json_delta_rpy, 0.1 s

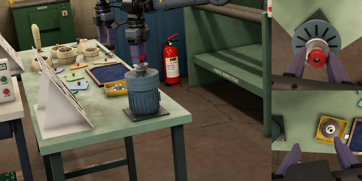R 261 -252 258, 0 0 -100, 0 -100 0, 73. L 261 2 220, 0 0 -100, -89 -45 0, 44. Base. Camera 1122 1438 644, -47 -82 -31, -84 53 -11

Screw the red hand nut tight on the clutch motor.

{"left": {"position": {"x": 0.4, "y": 0.3, "z": 0.0}, "rotation": {"roll": -0.1, "pitch": 0.0, "yaw": 6.0}}}
